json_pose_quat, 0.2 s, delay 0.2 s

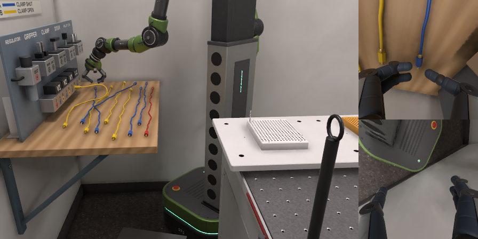R 6 -217 624, 37 16 -92, 78 48 40, 126, tips 0 -75 146, 12 74 147, -12 74 147. L 578 366 894, 22 -13 -97, 48 88 0, 22, tips 0 21 130, 12 -19 130, -12 -19 131. Base. Camera -998 1221 1346, 67 -65 -37, -70 -71 -1
{"right": {"position": [0.006, -0.217, 0.624], "rotation": [0.123, 0.483, 0.851, 0.164], "gripper": 0.126, "thumb": [0.000, -0.075, 0.146], "index": [0.012, 0.074, 0.147], "middle": [-0.012, 0.074, 0.147]}, "left": {"position": [0.578, 0.366, 0.894], "rotation": [0.125, 0.248, 0.960, -0.033], "gripper": 0.022, "thumb": [0.000, 0.021, 0.130], "index": [0.012, -0.019, 0.130], "middle": [-0.012, -0.019, 0.131]}, "base": [0.000, 0.000, 0.000]}

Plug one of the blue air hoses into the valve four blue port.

{"left": {"position": [0.581, 0.364, 0.888], "rotation": [0.124, 0.259, 0.957, -0.035], "gripper": 0.023}}
